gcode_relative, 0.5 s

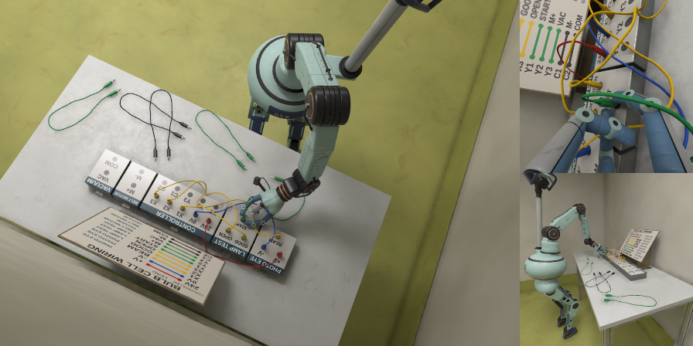R 501 -121 76, 50 -71 -49, -29 40 -87, 29, tips 0 28 102, 17 9 147, -17 9 147. Base. Camera 809 -206 1531, -31 8 -95, -9 99 11

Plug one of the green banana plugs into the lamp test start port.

G91 G1 X1.3 Y-4.0 Z25.0 A-0.3 B-0.4 C0.0 S27.9
M100 (index) -0.9 0.2 -0.1
